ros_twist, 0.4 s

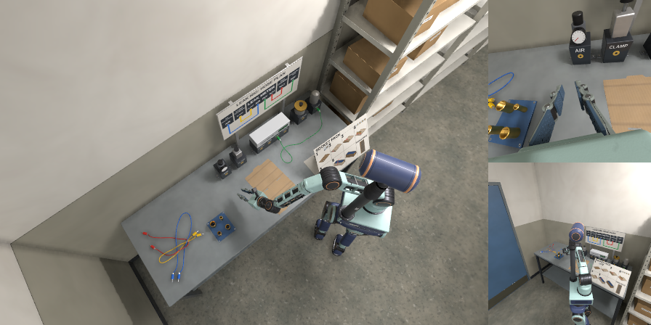R -123 749 1007, 26 74 -62, 95 -33 0, 29. Base. Camera -574 488 2737, 35 17 -92, 30 -95 -6

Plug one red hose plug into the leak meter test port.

twist: {linear: {x: 0.000, y: 0.000, z: 0.000}, angular: {x: 0.00, y: 0.00, z: 0.00}}
gripper: {position: 0.029}
cmd_vel: {linear: {x: -0.193, y: 0.133}, angular: {z: 0.003}}
